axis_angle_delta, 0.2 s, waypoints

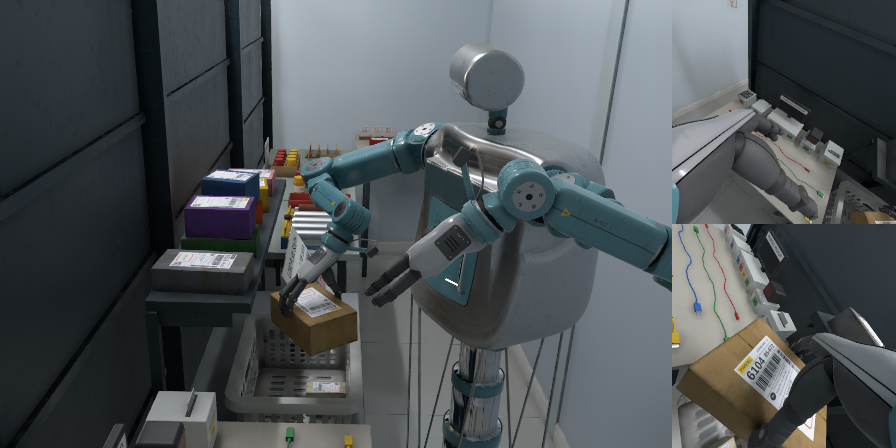R 385 -119 1071, -1 -5 -100, 99 17 -2, 96, tips 15 -19 118, 21 115 118, 4 114 120. L 424 331 1359, 13 -77 -63, -84 -42 34, 96, tips 15 12 123, 21 -106 124, 4 -106 125. Base. Camera 852 1099 1751, -37 -86 -35, -92 38 2

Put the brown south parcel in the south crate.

right position: 1.3 -2.1 -3.7; rotation: -0.05 -0.09 -1.00 9.3; thumb: -0.1 1.2 0.4; index: -0.1 -1.0 0.4; middle: 0.0 -0.5 0.1
left position: 0.0 0.0 0.0
